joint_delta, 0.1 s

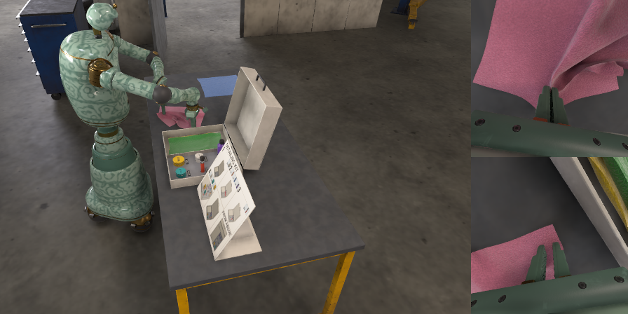R joints 85 31 -108 83 -120 77 -120, 509 -179 14, 0 0 -100, -44 -90 0, 13. L joints 68 13 -93 104 94 -107 123, 351 -5 31, 0 0 -100, -6 -100 0, 2. Torso joints 336. Base. Camera 280 -1950 1160, 21 76 -61, 97 -26 1

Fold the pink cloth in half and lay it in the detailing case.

R496528498536485496543501 L500500500500500500500498 B500500500
